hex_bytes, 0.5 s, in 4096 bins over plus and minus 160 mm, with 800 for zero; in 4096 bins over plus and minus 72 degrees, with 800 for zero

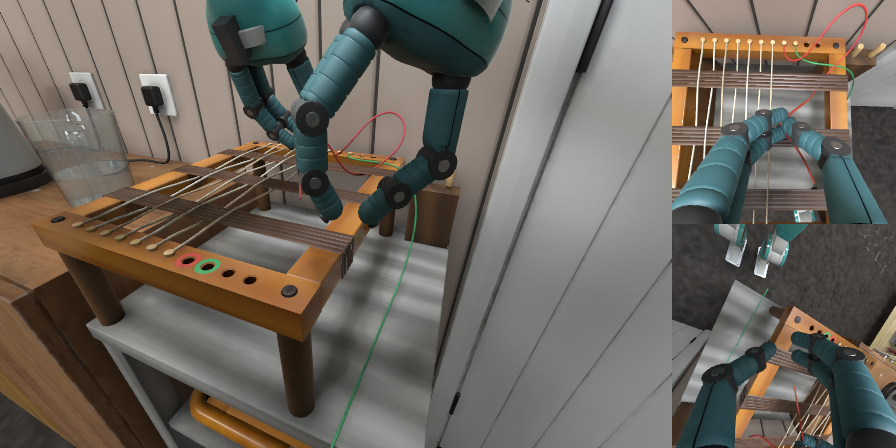R 11 80 174, -35 93 -12, -92 -36 -18, 16, tips 0 -17 146, 12 16 146, -12 16 147. L -48 73 349, 19 88 44, 92 0 -40, 0, tips 0 6 147, 12 -4 148, -12 -3 147. Base. Head 12 30. Camera 279, 0 50 87, 100 0 0

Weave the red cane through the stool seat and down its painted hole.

800800800800800800DFE8008008008008008008008008008137E383A83284A801FFF800800800800800800800800800800800800800800
